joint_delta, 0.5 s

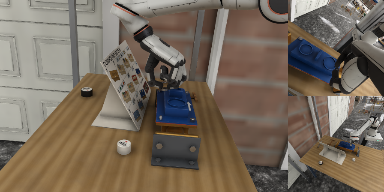R joints 34 52 52 -71 146 101, 512 -389 196, -1 0 -100, -97 25 1, 2, tips 24 50 155, 25 82 157, 9 63 94, -14 59 84, -31 58 76. Torso joints 575. Base. Camera 702 388 516, -14 -91 -40, -99 13 6

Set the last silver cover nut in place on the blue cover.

R478517514638476710499t501505498i501495497m500500498r500500498l501500499 B500500500
